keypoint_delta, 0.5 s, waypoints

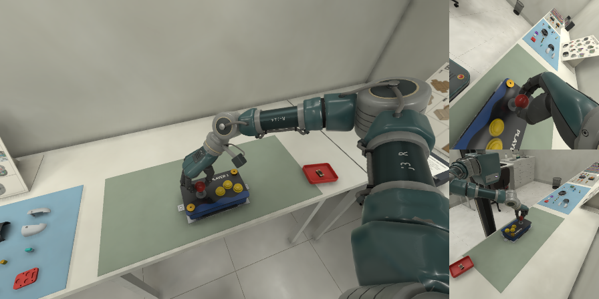R -78 510 338, 1 100 0, -92 0 -39, 26, tips 15 26 124, 23 67 125, 5 67 125, -10 43 56, -22 42 51. Base. Head -20 46. Camera 609, 0 72 70, 100 0 0

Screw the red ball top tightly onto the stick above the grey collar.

R500501500498499515500500490t499497500i501503500m500503500r500500500l501499501 B500500500
